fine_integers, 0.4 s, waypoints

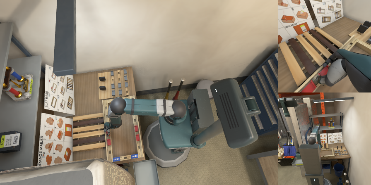R 569 7 88, 25 56 -79, 46 -79 -41, 22, tips 15 22 124, 15 73 125, 7 44 75. Base. Camera 265 345 1640, 1 -41 -91, -100 5 -3
56934,712,8847,-25068,-5252,-5075,2175,1498,2159,12436,1519,7269,12538,658,4399,7458,0,0,0

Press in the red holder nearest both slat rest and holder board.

57500,516,8891,-25250,-9202,-4228,2184,1519,2167,12440,1519,7230,12533,654,4395,7465,2,0,4
